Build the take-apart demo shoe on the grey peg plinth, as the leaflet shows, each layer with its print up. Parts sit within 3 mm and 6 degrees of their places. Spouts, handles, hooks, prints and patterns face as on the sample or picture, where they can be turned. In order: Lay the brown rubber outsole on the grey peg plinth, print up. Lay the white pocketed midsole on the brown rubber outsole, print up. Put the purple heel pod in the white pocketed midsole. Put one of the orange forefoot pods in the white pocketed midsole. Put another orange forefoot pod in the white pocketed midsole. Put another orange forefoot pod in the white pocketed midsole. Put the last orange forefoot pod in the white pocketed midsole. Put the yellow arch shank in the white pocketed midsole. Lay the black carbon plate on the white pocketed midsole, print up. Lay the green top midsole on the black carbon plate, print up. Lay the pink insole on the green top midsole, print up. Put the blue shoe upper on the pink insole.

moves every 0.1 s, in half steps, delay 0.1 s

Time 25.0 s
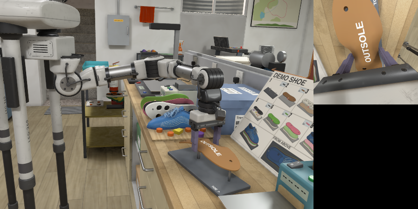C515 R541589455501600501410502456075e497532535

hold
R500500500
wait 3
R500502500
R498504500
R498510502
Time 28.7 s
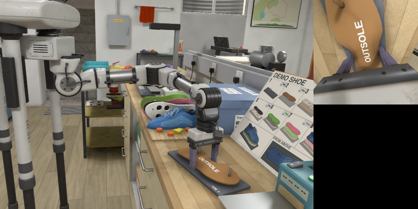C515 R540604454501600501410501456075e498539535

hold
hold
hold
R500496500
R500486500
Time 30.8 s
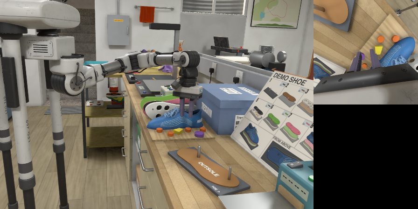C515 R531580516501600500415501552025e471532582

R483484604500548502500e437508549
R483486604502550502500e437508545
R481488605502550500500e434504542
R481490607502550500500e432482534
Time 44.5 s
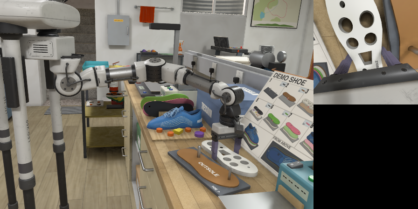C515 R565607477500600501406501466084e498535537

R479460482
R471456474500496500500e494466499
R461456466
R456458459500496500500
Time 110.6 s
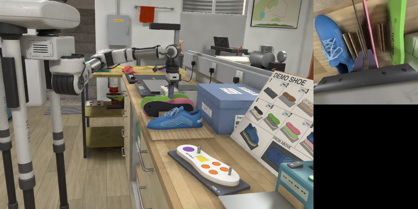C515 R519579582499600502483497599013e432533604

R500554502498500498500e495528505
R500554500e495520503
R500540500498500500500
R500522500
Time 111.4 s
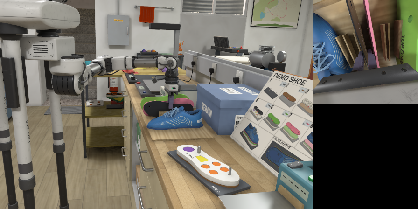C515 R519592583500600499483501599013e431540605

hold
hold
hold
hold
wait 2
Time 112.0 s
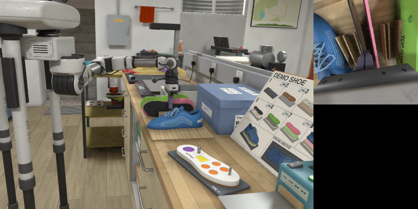C515 R519592583500600499483501599002e431540605

hold
R500492500
R500482500
R500462498
R499442496
R504426489500494500500e508456492
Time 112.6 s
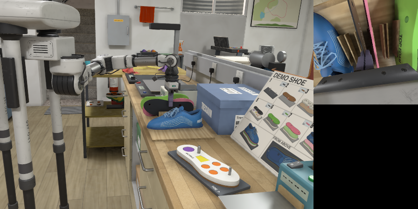C515 R519588583500600499483500599002e431539605

R507420478500490500500
R513426460500482500500
R518440445500474500500
R523456431500468500500e540460478
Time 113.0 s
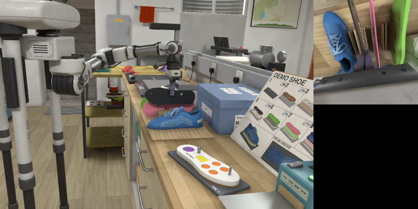C515 R520572578500600499476501597002e434530603

R526470424500466500500
R527484422500464500500
R527492420500464500500
R527498420500464500500e547480473
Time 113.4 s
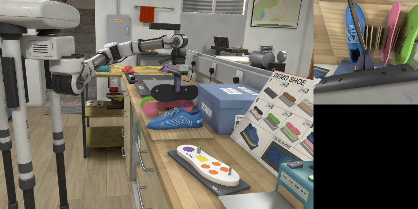C515 R526565562500600500453500588002e443523598

R527502420498464500500e547482471
R527504420498462500500e548484468
R527506422500462500500e548486466
R529508421500462500500e549486462
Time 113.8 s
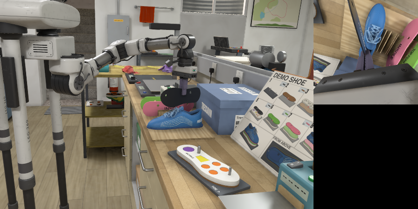C515 R531565545500600500431500572002e454520591

R527510420500462498500e548490460
R526510418500464498500e550490458
R527508420500464500500e549490454
R529508420498462500500e548492452
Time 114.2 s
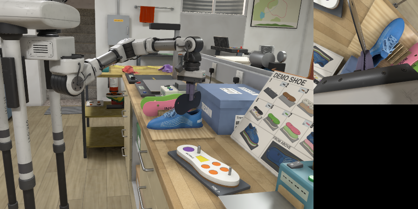C515 R537567528500600500414500550002e464517583

R529512420498462500500e548496450
R527512420500462500500e547496446
R526512418500464500500e544496443
R526510418500464498500e546506442
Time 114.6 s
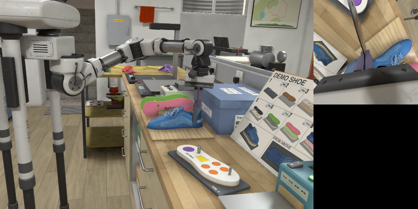C515 R543569511500600500403500524002e475516571

R529510420500462498500e549524444
R529512420500462500500e548526440
R529514420498462500500e542512433
R527512420500462500500
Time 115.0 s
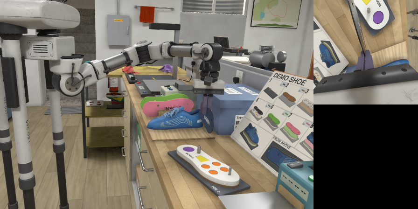C515 R548572493500600500400500497002e485519559

R525512422500464500500
R522514433500470498500
R519516448500476498500
R511512469500484500500
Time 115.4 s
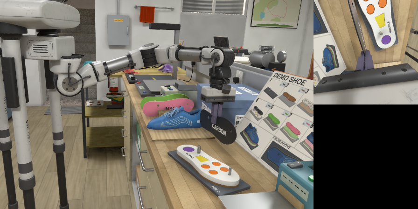C515 R554575477500600500404500471002e492521544

R506510482498492500500
hold
hold
hold
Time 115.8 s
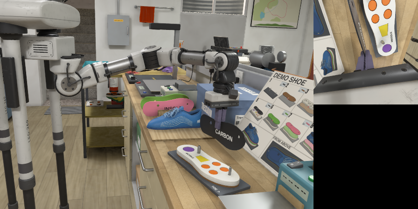C515 R555577472500600500407500464002e494523540

R500500500
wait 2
R500512502500500502500
R500528502499500506500e502512500
R503548503496500509500e508524498
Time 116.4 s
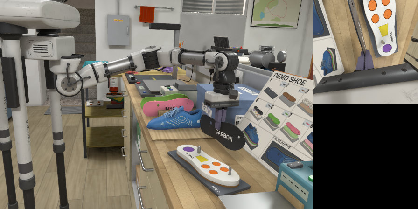C515 R555578472500600500407499464002e494523540

R505560505494500510500e510536500
R505562503495500507500e508534500
R502550502499500504500e506526499
R500532500e504518499
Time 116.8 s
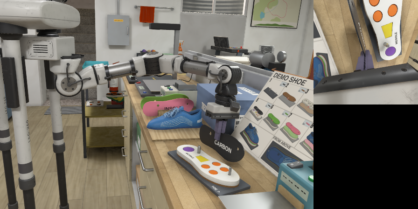C515 R556589473493600497407492464002e496529540

R500516500500500500510
R500504500500500500508
R500500500
hold
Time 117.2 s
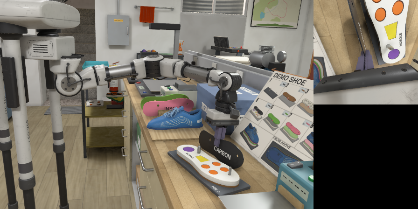C515 R556594473492600497407492464002e496532539

R500502500
R500508500
R498516500500500498500
R498528498501500496500
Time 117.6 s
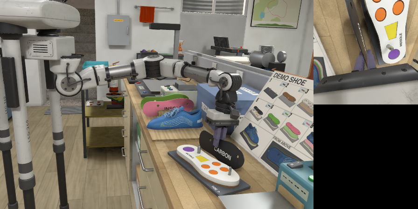C515 R556595473492600497407492464009e496532539

R498536498
R498540498502500498500
R500540500501500496500
R498532500e500504502
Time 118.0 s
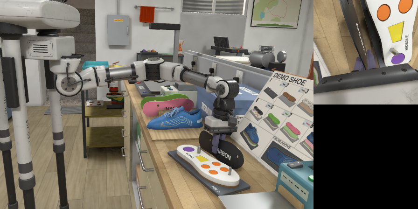C515 R556602473494600498407494464009e497536541

R500522500502500498514e500502500
R509510504501498496500
R520504508501498496529
R523502509502500498500
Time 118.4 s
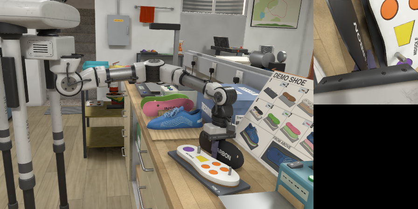C515 R556607473497600499407497464009e497537541

R518502506502500498540
R516500507502500498534
R516500507502500498534
R513500505
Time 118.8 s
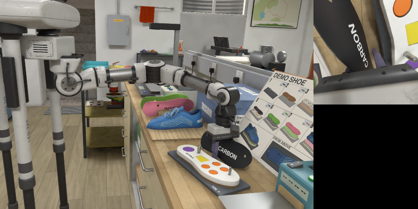C515 R560607475499600500407499464048e497538540

R511500504500500498512
R509500504
R509500504500500500508
R507500503
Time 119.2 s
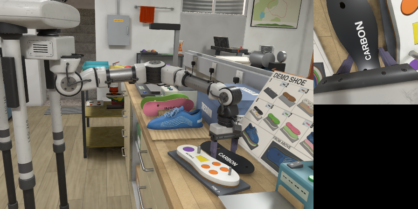C515 R563607476500600500407500464074e497538539

R506500501500500500504
R504500501
R502500502
R502500502
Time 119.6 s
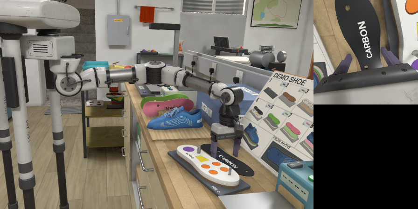C515 R564607476500600500407500464086e498539538

hold
R500500500
hold
hold
R494500499502500500500
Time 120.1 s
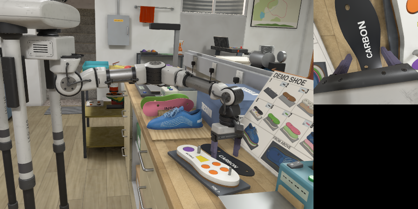C515 R564607476500600500407500464086e498539538

R489502498502498498497
R491502498
R496504499
hold
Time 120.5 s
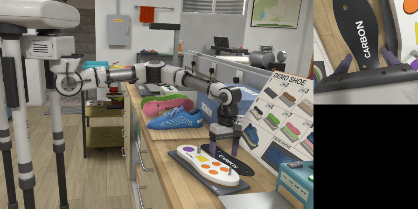C515 R563607476501600500407501463086e497538539

R500504500502500500482
hold
R502504502500500500500
hold
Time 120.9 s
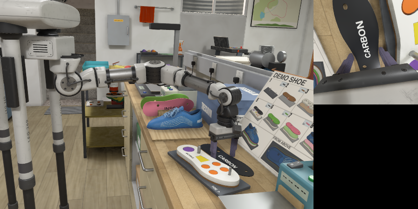C515 R563607476501600501407501463075e497538539

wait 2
R502500500
R500496500e500490498
R497484497
R492470492500498500500
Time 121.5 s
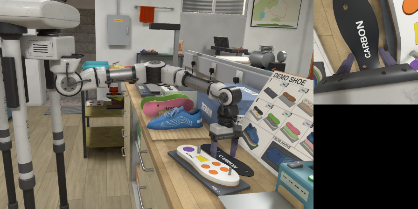C515 R563607476501600501407501463075e497538539

R482458484
R474454475500498500500
R464454467500496500500
R456458459500496500500e495468495
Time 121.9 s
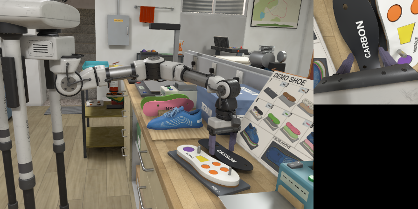C515 R559599473501600501408501462075e497533539

R451466456500496502500e496470491
R450472452500496502500e497478488
R450482452500496500500e499480486
R453488455500496500500
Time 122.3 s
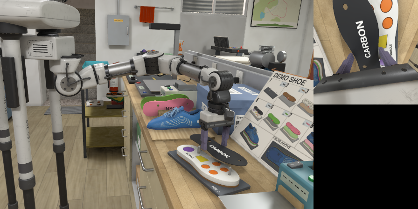C515 R549591464500600501409501459075e496527537

R461494464
R473500471498498500500
R484504483500498500500
R492504494
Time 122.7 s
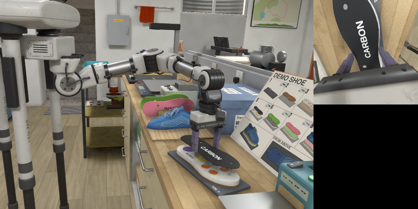C515 R541590456501600501410501457075e496525535

hold
R500502500
hold
hold
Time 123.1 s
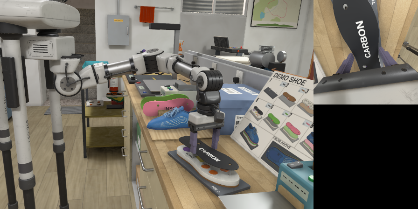C515 R540590455501600501410501456075e496525534

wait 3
R502504500
R502506500500498500500
R500512500
R500514500
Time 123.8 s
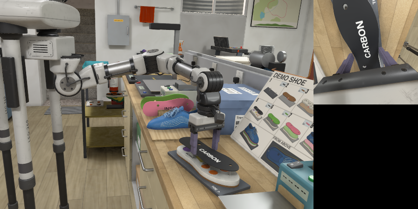C515 R540591455501600501410501456075e496526534

R500520500
R500522500
R500524498
R500522500
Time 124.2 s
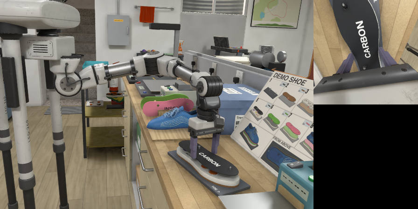C515 R540595455501600501410501455075e497528534

R500516500e500502500
R500508500
R500502500
hold
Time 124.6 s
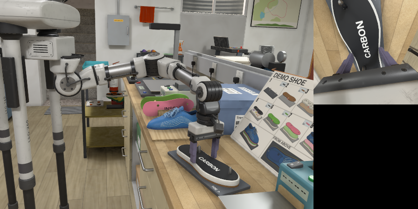C515 R540599455501600501410501456075e497529534

hold
R500502500500500500510
R500502500500500500509
hold
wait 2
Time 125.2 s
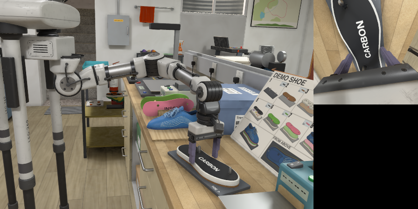C515 R540599455500600501410501455083e497529534

hold
R500496500
R500486500
R498472509500498500500
R495460524500494500500
R492458547500490500500e481468543
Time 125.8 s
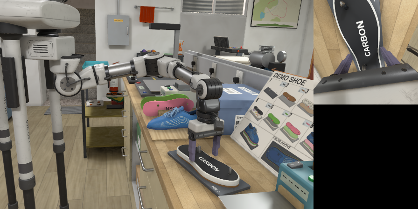C515 R540596455500600501411501455084e497528535

R487464571500484500500e474468564
R483472588500478500500e466472577
R482478599500476500500e460478585
R481482605500476500500e454478586
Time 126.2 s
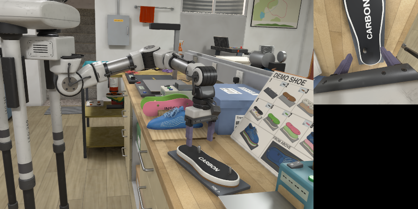C515 R538588469501600501416501445084e491522547

R479484605500476502500e449480583
R479484605500476502460e449502583
R481484605500474502460e449516581
R481484605500474500460
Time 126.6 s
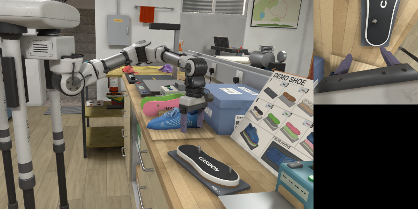C515 R534584491501600500427501431084e481519566

R479484605500476500460
R479484605500476500466e434490560
R481484605500476502500e432488554
R480486603500474502500e433490548
